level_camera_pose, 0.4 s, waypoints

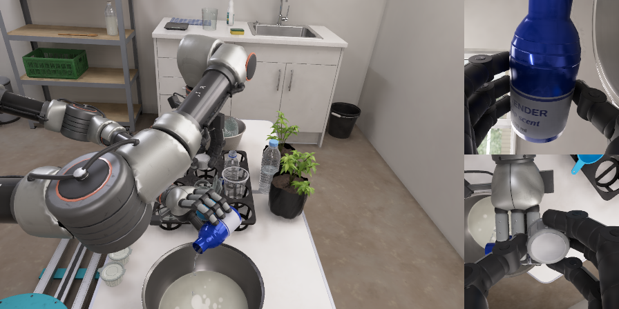R -47 409 623, 0 100 1, 59 -1 80, 29, tips 0 -19 144, 23 10 144, 0 28 146, -23 9 145. L 0 530 547, 80 0 -60, 4 100 5, 48, tips 0 33 144, 23 -32 147, 0 -32 147, -23 -33 147. Base. Camera 741, 3 53 85, 100 -6 0
R488602406500600501559499580029t500500500i500500500m500500500r500500500 L500633387580500440504600505048t500500500i500500500m500500500r500500500 B500500500

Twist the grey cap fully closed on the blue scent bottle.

R488602406500600501559499580015t500528485i500493497m500464484r500502501 L500633387580500440504600505033t500464486i500521494m500521495r500522494
